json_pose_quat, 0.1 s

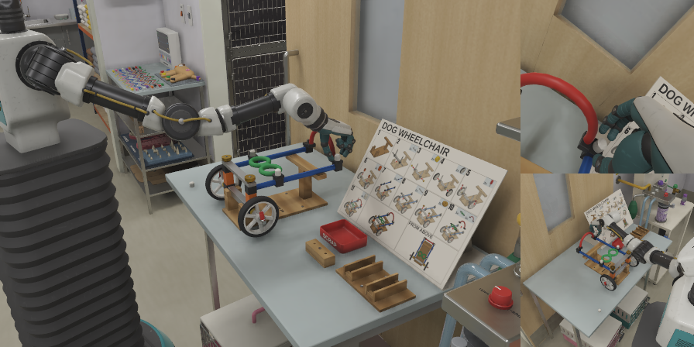R 632 -568 171, 16 -1 -99, 95 -26 16, 27, tips 15 26 125, 24 68 125, 6 67 125, -10 40 61, -22 39 56. Base. Camera -383 -1444 734, 58 70 -42, 76 -65 -5
{"arm": {"position": [0.632, -0.568, 0.171], "rotation": [0.053, 0.791, 0.606, 0.061], "gripper": 0.027, "thumb": [0.015, 0.026, 0.125], "index": [0.024, 0.068, 0.125], "middle": [0.006, 0.067, 0.125], "ring": [-0.010, 0.040, 0.061], "little": [-0.022, 0.039, 0.056]}, "base": [0.000, 0.000, 0.000]}

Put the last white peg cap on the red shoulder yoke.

{"arm": {"position": [0.628, -0.568, 0.193], "index": [0.024, 0.067, 0.125], "middle": [0.007, 0.068, 0.126], "ring": [-0.010, 0.040, 0.063], "little": [-0.021, 0.039, 0.058]}}
